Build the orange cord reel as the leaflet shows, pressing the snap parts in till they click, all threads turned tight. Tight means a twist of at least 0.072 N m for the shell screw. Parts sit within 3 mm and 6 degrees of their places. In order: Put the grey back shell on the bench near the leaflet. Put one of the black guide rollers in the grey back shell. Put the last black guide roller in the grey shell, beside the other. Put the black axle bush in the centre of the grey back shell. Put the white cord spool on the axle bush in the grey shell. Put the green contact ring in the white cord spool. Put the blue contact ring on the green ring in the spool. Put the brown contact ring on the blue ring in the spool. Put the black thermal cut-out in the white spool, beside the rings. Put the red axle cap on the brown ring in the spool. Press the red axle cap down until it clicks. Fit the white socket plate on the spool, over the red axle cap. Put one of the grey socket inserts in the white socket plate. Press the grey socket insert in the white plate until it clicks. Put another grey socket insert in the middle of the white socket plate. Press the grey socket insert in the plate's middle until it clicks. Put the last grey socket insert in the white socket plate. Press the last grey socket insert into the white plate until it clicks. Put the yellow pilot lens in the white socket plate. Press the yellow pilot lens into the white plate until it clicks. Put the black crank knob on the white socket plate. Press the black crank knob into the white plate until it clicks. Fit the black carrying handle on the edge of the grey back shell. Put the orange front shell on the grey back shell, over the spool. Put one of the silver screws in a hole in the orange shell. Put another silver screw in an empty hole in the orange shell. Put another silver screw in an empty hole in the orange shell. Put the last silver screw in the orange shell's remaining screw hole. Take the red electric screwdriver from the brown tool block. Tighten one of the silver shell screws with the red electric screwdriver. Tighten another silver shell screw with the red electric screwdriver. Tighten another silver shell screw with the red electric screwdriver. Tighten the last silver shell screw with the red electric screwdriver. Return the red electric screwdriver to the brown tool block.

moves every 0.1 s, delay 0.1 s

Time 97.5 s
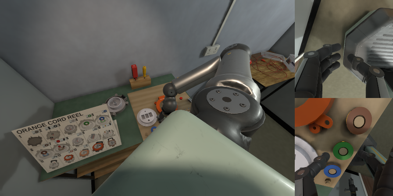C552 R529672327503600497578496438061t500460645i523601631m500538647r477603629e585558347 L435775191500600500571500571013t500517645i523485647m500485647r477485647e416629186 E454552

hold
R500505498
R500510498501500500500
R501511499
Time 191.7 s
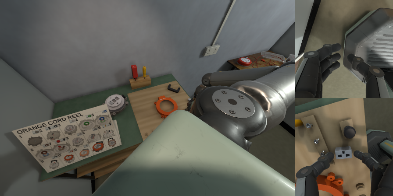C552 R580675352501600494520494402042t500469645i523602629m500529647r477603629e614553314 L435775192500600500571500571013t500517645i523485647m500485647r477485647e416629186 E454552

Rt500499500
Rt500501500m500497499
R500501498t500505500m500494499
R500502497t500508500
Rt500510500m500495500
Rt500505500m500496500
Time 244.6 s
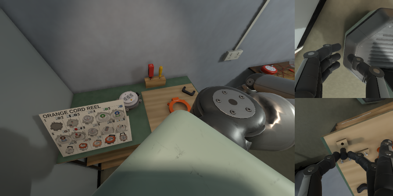C552 R617660338493600500400493503013t500483645i523584643m500514646r477578645e623550275 L435775192500600500571500571013t500517645i523485647m500485647r477485647e416629187 E454552

R513500490500502500500 B502503513
R509500492500502500500 B502502509
R505499495 B501501505
hold
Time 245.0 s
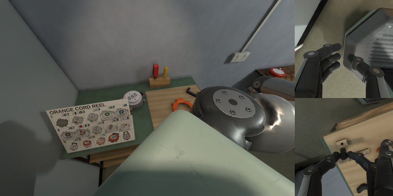C552 R622660335493600500400493507013t500483645i523584643m500514646r477578645e623550272 L435775192500600500571500571013t500517645i523485647m500485647r477485647e416629187 E454552

hold
hold
R497491500e500490501
R492483502e499478507
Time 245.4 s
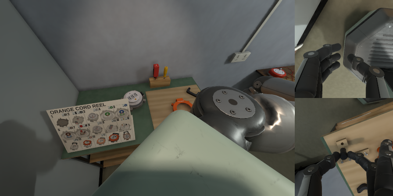C552 R622660335493600500400493507013t500483645i523584643m500514646r477578645e622550272 L435775192500600500571500571013t500517645i523485647m500485647r477485647e415629186 E454552

R480483507500501500500e499473513
R469488512e497475523
R459493516499502500500e497483529
R452496517498502500500e498497528
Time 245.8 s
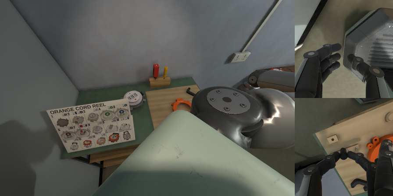C552 R612654339493600499401493508013t500483645i523584643m500514646r477578645e622539277 L435775192500600500571500571013t500517645i523485647m500485647r477485647e416629187 E454552

R450497518499502500500e498506528
R450499518499502501500e498510528
R450498518499502501500e496511532
R451498518498502500500e494511536
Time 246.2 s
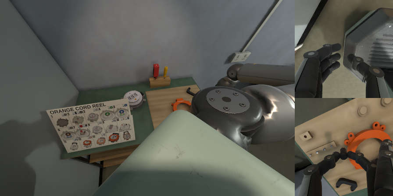C552 R591654346493600498401493512013t500483645i523584643m500514646r477578645e621540290 L435775192500600500571500571013t500517645i523485647m500485647r477485647e416629186 E454552

R449498518498502500500e490511541
R449499518499502501500e487510541
R450498518499503501500e486511539
R451498517e481511541
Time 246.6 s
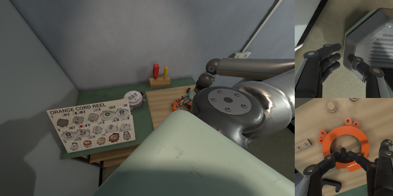C552 R569654355492600496401493515013t500483645i523584643m500514646r477578645e617545307 L435775191500600500571500571013t500517645i523485647m500485647r477485647e416629186 E454552

R450498517499502500500e477510543
R450498518498502500500e473509544
R450498518498502501500e471509541
R450498517499502501500
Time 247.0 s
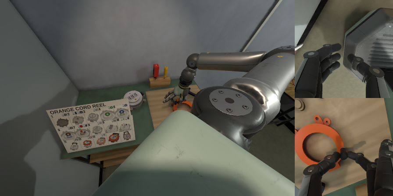C552 R547653363492599493402494519013t500483645i523584643m500514646r477578645e607550326 L435775191500600500571500571013t500517645i523485647m500485647r477485647e416629186 E454552

R450497517499503500500
R450497517499503500500
R451498517499502501500
R452498516499502501500t500509496m500489496
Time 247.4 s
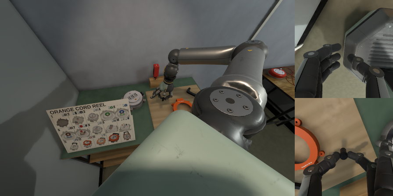C552 R525652371492599492403494523013t500483645i523584643m500514646r477578645e592553342 L435775191500600500571500571013t500517645i523485647m500485647r477485647e416629186 E454552

R452498517e458502528
R450498517500502500500
R451497518499503501500
R451498517
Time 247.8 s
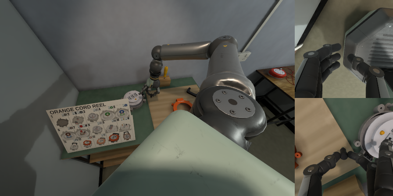C552 R503652379491599491404494526013t500484644i523584643m500515647r477578645e574554354 L436775191500600500571500571013t500517645i523485647m500485647r477485647e416629186 E454552

R452498517499502500500
R452497516499502500500
R452497516499502501500
R454498516500502501500e449501506
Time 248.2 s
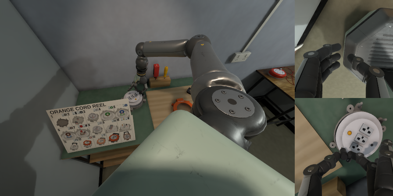C552 R482652387490599488404494529013t500484644i523584643m500515647r477578645e552556361 L436775191500600500571500571013t500517645i523485647m500485647r477485647e416629186 E454552

R460500514500502501500e452500504
R468502511500502500500
R478505508
R487508504
